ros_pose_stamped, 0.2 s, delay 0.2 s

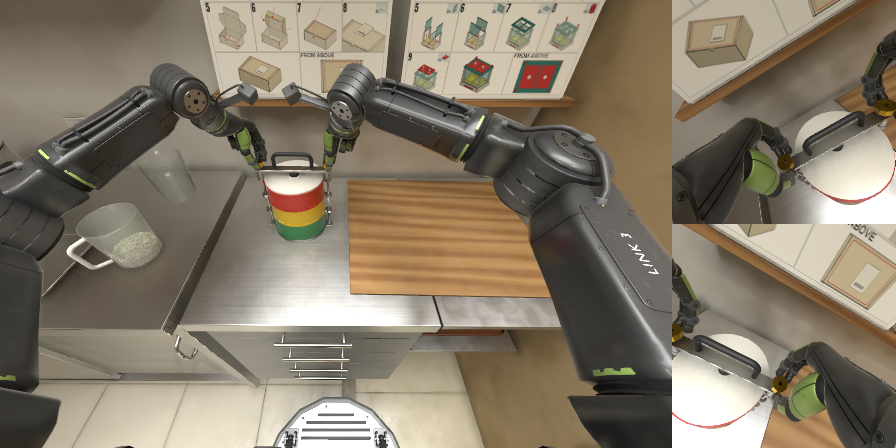R 624 19 226, 1 18 -98, 100 -6 -1, 22, tips 15 28 124, 24 66 125, 6 65 124, -10 41 57, -22 41 52. L 628 198 227, -1 -19 -98, -100 4 0, 22, tips 16 -29 124, 24 -64 124, 6 -67 125, -10 -43 56, -22 -42 51. Base. Head 0 46. Camera 105 2 540, 69 0 -72, 0 -100 0
right_pose: {position: {x: 0.6237, y: 0.0187, z: 0.2259}, orientation: {x: -0.726, y: -0.681, z: -0.065, w: 0.065}}
right_gripper: {position: 0.0223}
right_thumb: {thumb_x: 0.0151, thumb_y: 0.0283, thumb_z: 0.1240}
right_index: {index_x: 0.0242, index_y: 0.0663, index_z: 0.1251}
right_middle: {middle_x: 0.0061, middle_y: 0.0649, middle_z: 0.1244}
right_ring: {ring_x: -0.0098, ring_y: 0.0407, ring_z: 0.0569}
right_little: {little_x: -0.0220, little_y: 0.0407, little_z: 0.0521}
left_pose: {position: {x: 0.6279, y: 0.1984, z: 0.2270}, orientation: {x: 0.688, y: -0.719, z: 0.067, w: 0.071}}
left_gripper: {position: 0.0219}
left_thumb: {thumb_x: 0.0157, thumb_y: -0.0285, thumb_z: 0.1240}
left_index: {index_x: 0.0238, index_y: -0.0640, index_z: 0.1244}
left_middle: {middle_x: 0.0065, middle_y: -0.0669, middle_z: 0.1249}
left_ring: {ring_x: -0.0101, ring_y: -0.0432, ring_z: 0.0560}
left_little: {little_x: -0.0216, little_y: -0.0418, little_z: 0.0512}
base: {forward: 0.0000, left: 0.0000, turn_left: 0.000}
head: {pan: 0.000, tilt: 0.800}

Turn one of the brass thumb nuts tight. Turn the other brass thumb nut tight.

right_pose: {position: {x: 0.6258, y: 0.0199, z: 0.2255}, orientation: {x: -0.448, y: -0.888, z: -0.043, w: 0.091}}
right_gripper: {position: 0.0199}
right_thumb: {thumb_x: 0.0142, thumb_y: 0.0299, thumb_z: 0.1231}
right_index: {index_x: 0.0242, index_y: 0.0647, index_z: 0.1245}
right_middle: {middle_x: 0.0061, middle_y: 0.0643, middle_z: 0.1244}
right_ring: {ring_x: -0.0104, ring_y: 0.0412, ring_z: 0.0570}
right_little: {little_x: -0.0210, little_y: 0.0408, little_z: 0.0518}
left_pose: {position: {x: 0.6305, y: 0.1978, z: 0.2275}, orientation: {x: 0.891, y: -0.442, z: 0.087, w: 0.044}}
left_gripper: {position: 0.0213}
left_thumb: {thumb_x: 0.0158, thumb_y: -0.0297, thumb_z: 0.1238}
left_index: {index_x: 0.0238, index_y: -0.0633, index_z: 0.1243}
left_middle: {middle_x: 0.0064, middle_y: -0.0660, middle_z: 0.1248}
left_ring: {ring_x: -0.0104, ring_y: -0.0427, ring_z: 0.0562}
left_little: {little_x: -0.0209, little_y: -0.0409, little_z: 0.0520}
